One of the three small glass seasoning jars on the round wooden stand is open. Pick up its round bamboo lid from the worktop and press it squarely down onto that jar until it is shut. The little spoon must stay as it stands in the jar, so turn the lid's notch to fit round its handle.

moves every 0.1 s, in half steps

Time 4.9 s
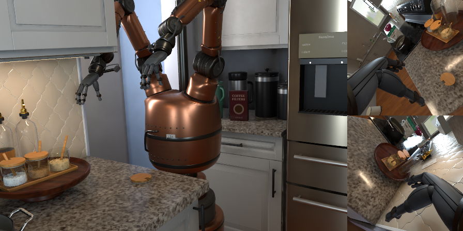C512 R413552602500600499443500418081t513490603i518589604m503590605r489590602e442451674 L481534544500600500557499582081t513510603i518411604m503411605r489410602e544451613

hold
R500504500 L500504500
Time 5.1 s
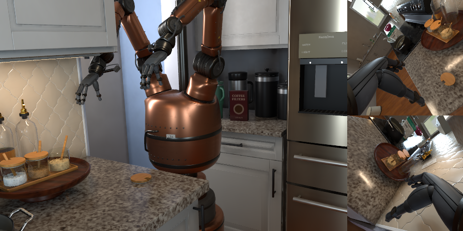C512 R413552602500600499443500418081t513490603i518589604m503590605r489590602e442451674 L481534544500600500557500582081t513510603i518411604m503411605r489410602e544451613

R500514500e500516500 L500514500e500516500
R500530500e501532502 L500530500e501532502
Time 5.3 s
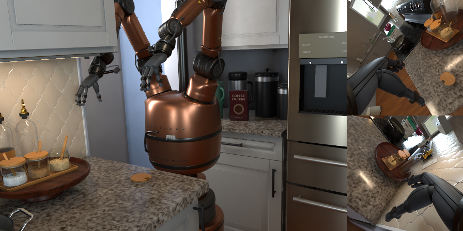C512 R413554602500600499443500418081t513490603i518589604m503590605r489590602e442452674 L481536544500600501557499582081t513510603i518411604m503411605r489410602e544452613

R501544502e500542500 L501542502e500542500
R501552502e495544494 L499550503e496542497
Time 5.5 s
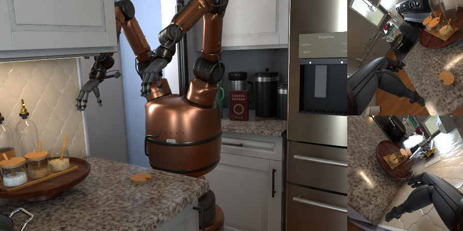C512 R413558602500600499443500418081t513490603i518589604m503590605r489590602e442457674 L481540544500600501557499582081t513510603i518411604m503411605r489410602e544457613

R500548500e495544496 L500548500e496542497
R500542500e497542499 L500542500e499542498
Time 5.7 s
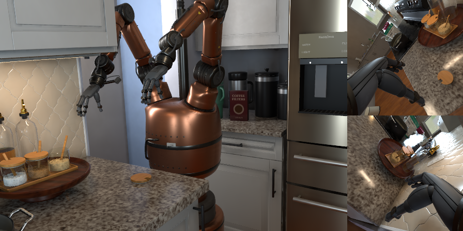C512 R413565602500600499443500418081t513490603i518589604m503590605r489590602e441462673 L481547544500600501557499582081t513510603i518411604m503411605r489410602e543462612

R500538500e501540502 L500538500e500540500
R501538502e500540500 L501538502e500540500
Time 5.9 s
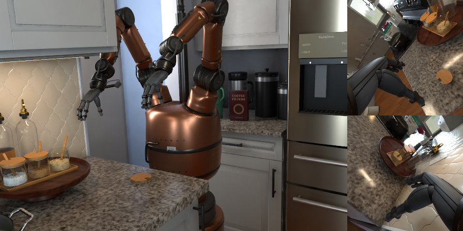C512 R413569602500600499443500418081t513490603i518589604m503590605r489590602e441466673 L481551545500600501557499582081t513510603i518411604m503411605r489410602e543466612

R501538502e500540500 L501538502e500540500
R500538500e500540500 L502538499e500540500
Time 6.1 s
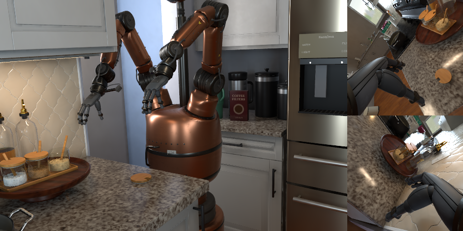C512 R413574602500600499443500418081t513490603i518589604m503590605r489590602e441471673 L481556545500600501557499582081t513510603i518411604m503411605r489410602e544471612

R500538500e500540500 L500538500e500540500
R500532500e505538504 L500532500e504540503
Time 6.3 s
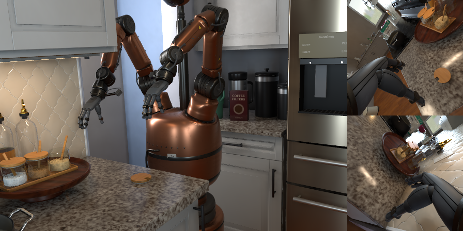C512 R413578602500600499443500418081t513490603i518589604m503590605r489590602e441475673 L481560545500600501557499582081t513510603i518411604m503411605r489410602e544475612

R501518502e506526508 L501518502e505530504
hold
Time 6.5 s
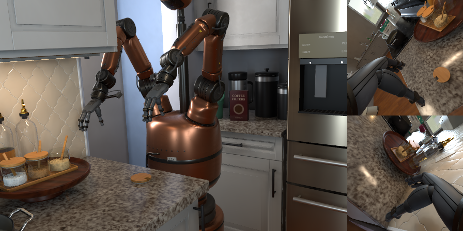C512 R413579602500600499443500418081t513490603i518589604m503590605r489590602e442479674 L481561545500600501557499582081t513510603i518411604m503411605r489410602e544479613

hold
hold
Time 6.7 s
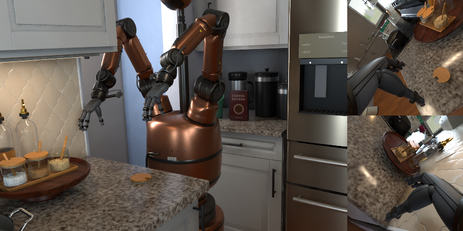C512 R413579602500600499443500418081t513490603i518589604m503590605r489590602e442478675 L481561545500600500557500582081t513510603i518411604m503411605r489410602e544479613

hold
hold
L500500500m500501500
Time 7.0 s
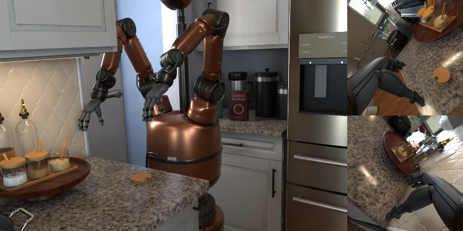C512 R413579602500600499443500418081t513490603i518589604m503590605r489590602e442478675 L481561545500600501557499582081t513510603i518411604m503411605r489410602e544479613

Li498500500m500513500r500507501
Li497500500m500540488r500532497
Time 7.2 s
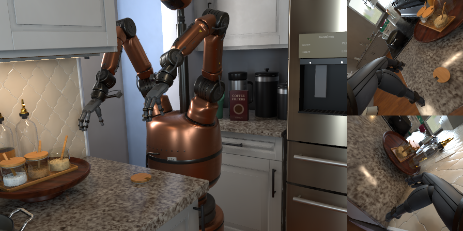C512 R413579602500600499443500418081t513490603i518589604m503590605r489590602e442478675 L481561544500600501557499582081t513510603i517411604m503418605r489414603e544479613

Li496500500m501547471r501553476
Li497500500m502537460r502548460
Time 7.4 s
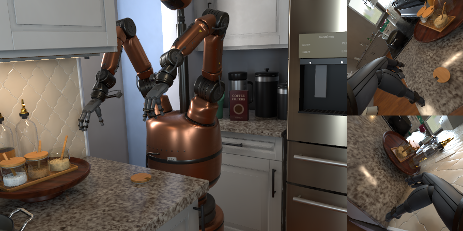C512 R413579602500600499443500418081t513490603i518589604m503590605r489590602e442478674 L481561544500600501557499582065t513510603i514411604m504454587r491453592e544479613

Li498500500m502517468r502526458
Lr501506474
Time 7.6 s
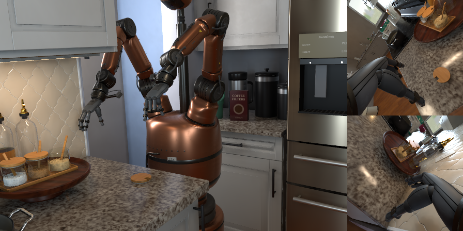C512 R413579602500600499443500418081t513490603i518589604m503590605r489590602e442478674 L481561544500600501557499582061t513510603i513411604m505463566r491467562e544479613

Lr501499490
Lm500500498r500499496
